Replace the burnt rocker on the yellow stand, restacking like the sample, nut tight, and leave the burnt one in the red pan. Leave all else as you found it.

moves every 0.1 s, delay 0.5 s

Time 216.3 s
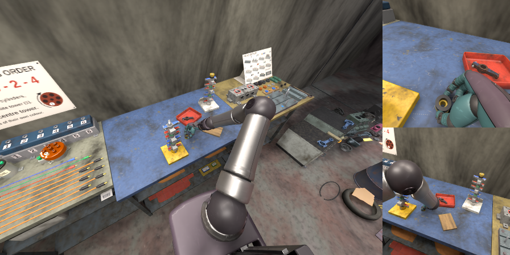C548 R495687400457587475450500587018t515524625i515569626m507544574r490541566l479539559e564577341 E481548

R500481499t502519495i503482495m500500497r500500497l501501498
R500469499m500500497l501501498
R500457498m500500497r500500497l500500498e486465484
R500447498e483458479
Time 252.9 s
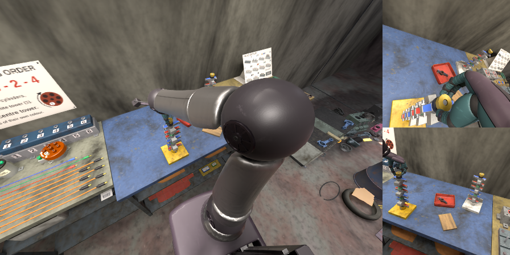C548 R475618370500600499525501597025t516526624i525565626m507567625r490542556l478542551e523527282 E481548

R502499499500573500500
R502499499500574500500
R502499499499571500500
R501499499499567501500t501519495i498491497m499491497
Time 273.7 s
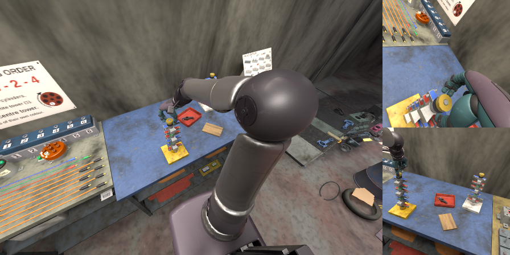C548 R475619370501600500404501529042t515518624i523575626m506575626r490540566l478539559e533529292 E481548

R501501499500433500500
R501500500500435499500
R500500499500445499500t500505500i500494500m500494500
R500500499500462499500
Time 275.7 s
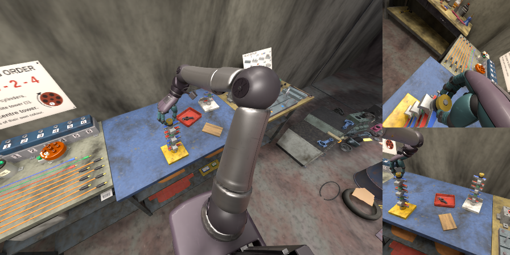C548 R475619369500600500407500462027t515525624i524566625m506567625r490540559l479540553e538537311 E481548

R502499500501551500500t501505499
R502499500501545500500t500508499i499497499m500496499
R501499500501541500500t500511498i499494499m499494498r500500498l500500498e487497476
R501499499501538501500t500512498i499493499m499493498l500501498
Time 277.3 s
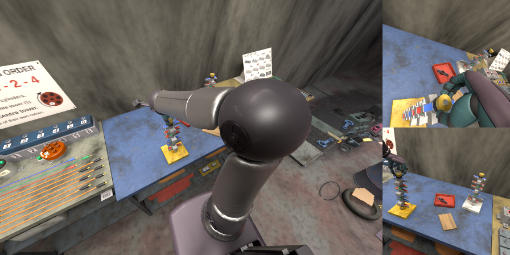C548 R475619370500600499522501598028t515525624i524567625m506568625r490542559l479541554e522527281 E481548

R503499499500546500500t504509498i499497499l500500499
R502499498500546500500t504508499m499496499
R502499498500546500500t504506499i500498500
R502499498500547500500t505505499i500499500r500500501
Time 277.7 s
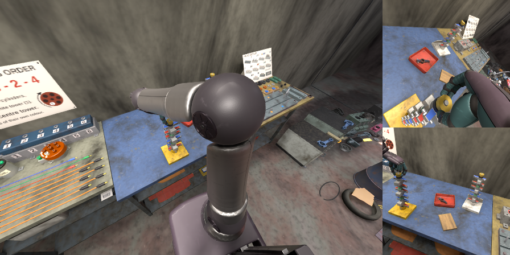C548 R475619370500600500567500574026t513526624i524566625m507568625r490543557l478542552e513530288 E481548

R502500498499546500500m500497499l501499501
R502500498499546500500t504504500i499500500r500499502l501499502
R501500499499546500500t504503500r500499502l501499503
R501500501500546500500i499498500m500499500r500499502
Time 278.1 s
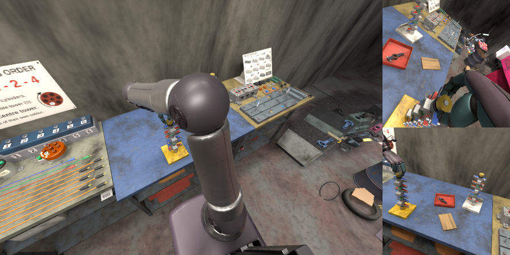C548 R475619370500600500593500537027t513525624i524566625m507568625r490543556l478542551e506533294 E481548

R502500501500543500500r500499502
R502500501500539500500t503502500
R501500499500530501500t499501500i500500499m500499500r500500499
R501500499500520501500t498499500i500502500m500500499l500500499
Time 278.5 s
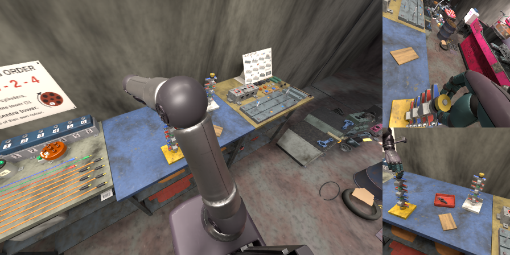C548 R475619370500600500598500481027t513525624i524567626m507566625r490542558l479541553e497540305 E481548

R500500498t499497500i500505500m500502499
R501499499500504500500t499495499i500506500m500504499
Rt501495500i500507500m500506500r500500502l500500502
R502499500l500500503
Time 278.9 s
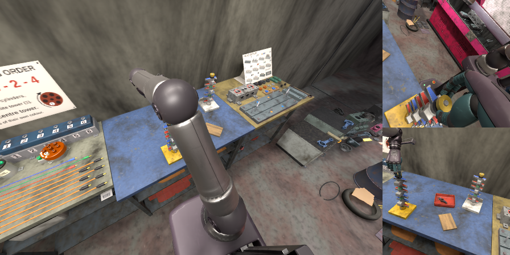C548 R475619370501600500580499440028t514524625i524566625m507568626r490541560l479540554e494544311 E481548

Ri500502500l500500503
Rt501500500r500500502
R502500499500491500500l500500502
R502500499500475500500r500500502e505493491
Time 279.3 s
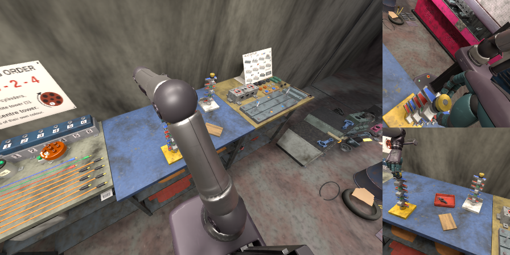C548 R475619370500600500575500433037t513520624i524572625m507572625r490541559l478540554e494545312 E481548

R501499499500460501500r500500502
R501498499500450501500r500500502l501500501
R501498499500448500500r500500502
R501499499500450499500l501499501
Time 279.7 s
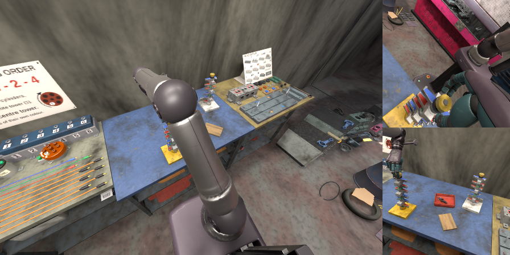C548 R475619370501600500575499434042t514518624i524575625m507575625r490541562l478540557e494545312 E481548

R501499499500458499500t500505500i500495500m499490500r500499501
R501499499500471500500r500499501
R501499499501483500500t500505500i500495500m500495500
Rt500504500i500495500
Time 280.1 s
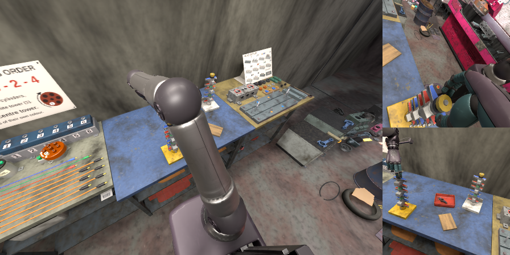C548 R475619370500600500597500477042t515518624i524575625m507575625r490541565l479540559e497540305 E481548

Rt500504500i500495500
Rt500505500
Rt501513497i499493498m500493498r500500499l500500499
Rt502524492i498488496m499487495r500500497l500500497
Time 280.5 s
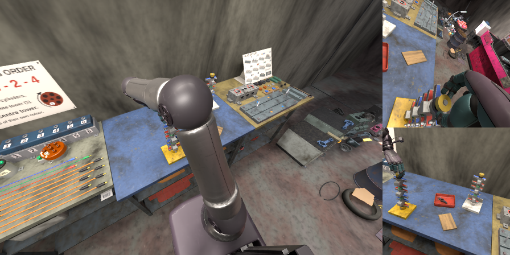C548 R475619370500600499599500515031t515523624i524570625m506568625r490540566l479539559e501536299 E481548

Rt502519494i498490497m499489496
Rt502516495i498491498m500491497r500500497l501500497
Rt502514496i499492498r500500497
Rm500492498r500500497l501501498
Rm500493498r500500497l500500498
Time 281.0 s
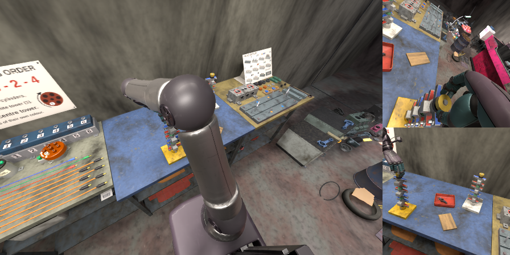C548 R475619370501600500598499518027t515526625i524568626m506568625r490540565l479539559e501536299 E481548

R502499500500502500500t501514496r500500497l500500498
R502499500500504500500
R502499500500506500500t501513496i498493498r500501498l500501498
R502499500500507501500
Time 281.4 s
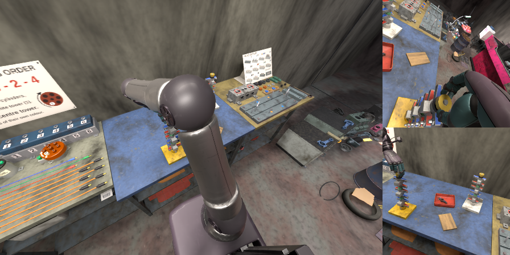C548 R475619370501600500598499518026t515526624i524567625m506567625r490540562l479539556e501536299 E481548

R502499499500507501500
R501499499500507501500t503516496i499493498m500492497r499501499l500501499
R501499499500507500500t504518496i499492498m500491497
R501499499500506500500t504521494i499490497m500490496r499501499l500501499
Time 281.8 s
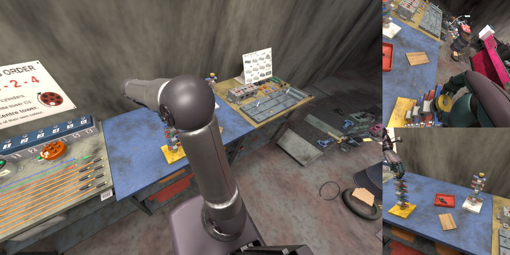C548 R475619370501600500599499516026t515526624i524567625m506567625r491540558l479540553e501536299 E481548

R501499499500506500500t505523493i498489497m500489496r500502499
R502499499500507500500i498489497
R502499499500507500500t506521494i498490497
R502499499500507500500
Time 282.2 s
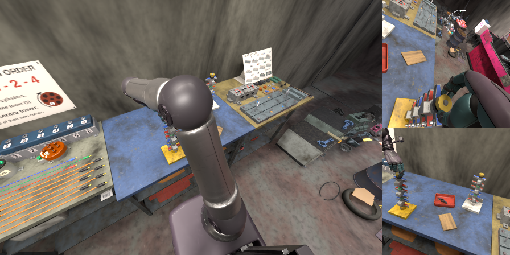C548 R475619370500600500600500508026t513526624i524567625m506567625r490541557l478541551e500537300 E481548

R502499499500507500500
R501499499500507500500t507519494i499492497m499490496
Rt508519495i499492498
Rt509518495m499491496
